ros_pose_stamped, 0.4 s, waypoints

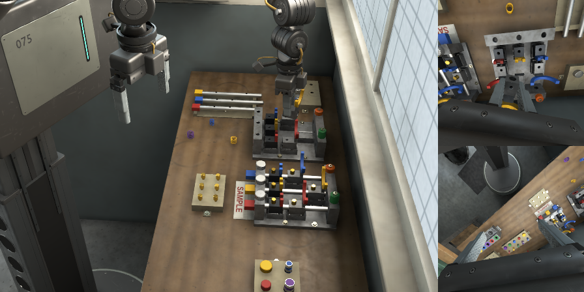R 312 42 406, 0 0 -100, 0 100 0, 110. L 408 525 140, 9 2 -100, -17 99 0, 25. Base. Camera 875 -576 964, -42 65 -63, 84 54 0
right_pose: {position: {x: 0.3116, y: 0.0422, z: 0.4057}, orientation: {x: -0.001, y: 1.000, z: 0.002, w: 0.002}}
right_gripper: {position: 0.1100}
left_pose: {position: {x: 0.4084, y: 0.5246, z: 0.1403}, orientation: {x: -0.084, y: 0.996, z: 0.004, w: 0.043}}
left_gripper: {position: 0.0252}
base: {forward: 0.0000, left: 0.0000, turn_left: 0.000}

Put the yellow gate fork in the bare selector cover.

right_pose: {position: {x: 0.3116, y: 0.0421, z: 0.4057}, orientation: {x: -0.001, y: 1.000, z: 0.001, w: 0.001}}
left_pose: {position: {x: 0.4444, y: 0.5715, z: 0.0909}, orientation: {x: -0.243, y: 0.968, z: 0.019, w: 0.064}}
left_gripper: {position: 0.0000}
